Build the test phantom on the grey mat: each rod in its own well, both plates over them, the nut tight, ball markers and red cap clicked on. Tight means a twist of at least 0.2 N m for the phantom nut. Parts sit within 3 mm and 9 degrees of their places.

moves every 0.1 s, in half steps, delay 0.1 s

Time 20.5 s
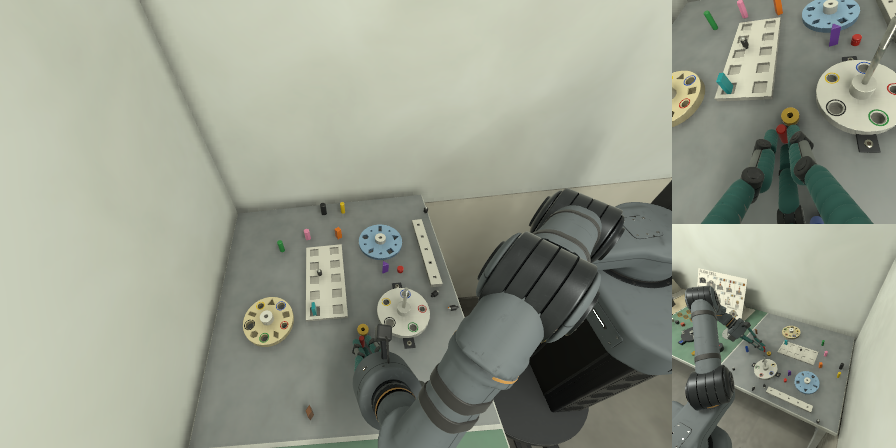C548 R501670312482571568575465556015e545578292

R500506500
R498510501498500499500
R498512501496500499500
R501512502496500499500
hold
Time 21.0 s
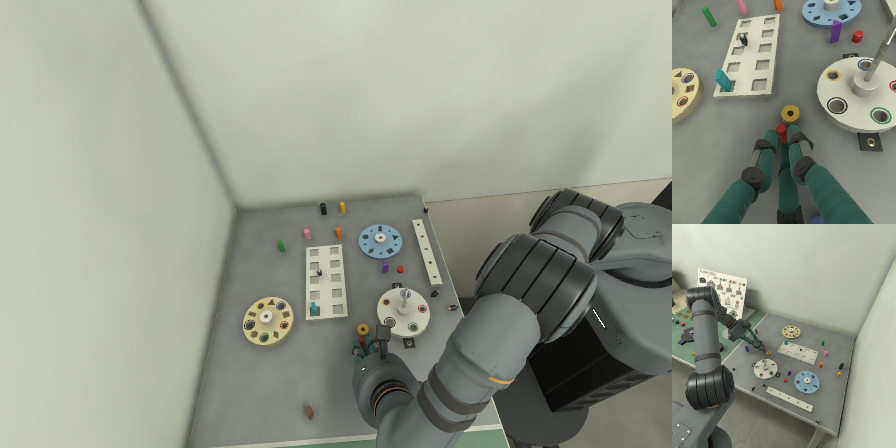C548 R501671312482572567575466557015e545578293

R500512500
hold
R501510502
R501508502497500497510
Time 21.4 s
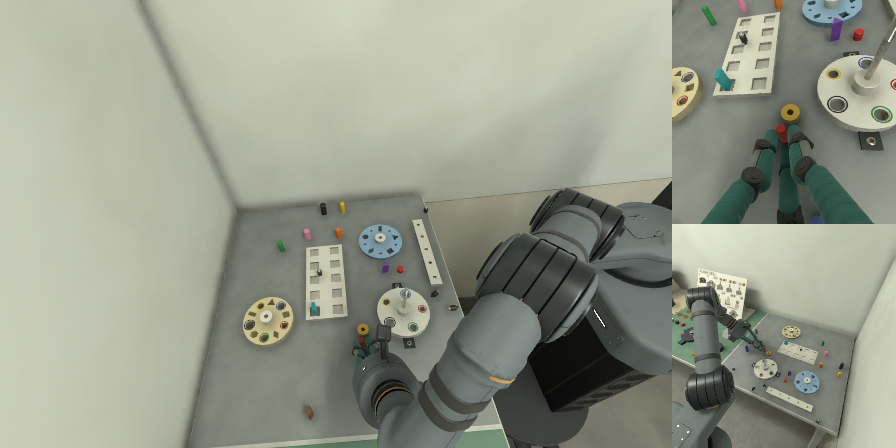C548 R501672312482572567575466557015e545578292

R501508502497500497507
R499504502
hold
R499502502500500500505
